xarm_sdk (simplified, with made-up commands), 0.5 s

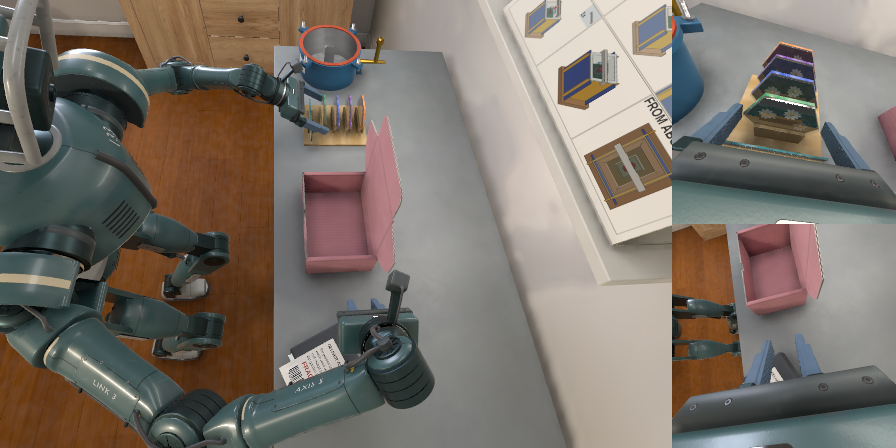R 558 -247 191, -1 57 -82, 100 1 -1, 31. L 528 330 52, 86 1 -52, 1 -100 -1, 110. Base. Camera 440 -399 795, 12 46 -88, 99 -7 10
right.set_servo_cartesian([558.3, -247.0, 191.1, -179.6, -34.8, 90.2])
right.set_gripper_position(237)
left.set_servo_cartesian([528.1, 329.8, 52.0, -179.4, -58.9, 0.0])
left.set_gripper_position(850)
base.move(0.0, 0.0, 0.0)

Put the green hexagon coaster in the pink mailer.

right.set_servo_cartesian([558.1, -246.7, 191.3, -179.6, -34.8, 90.3])
left.set_servo_cartesian([528.0, 329.8, 52.1, -179.5, -59.0, 0.1])
left.set_gripper_position(804)
base.move(-0.1, -0.2, 0.0)
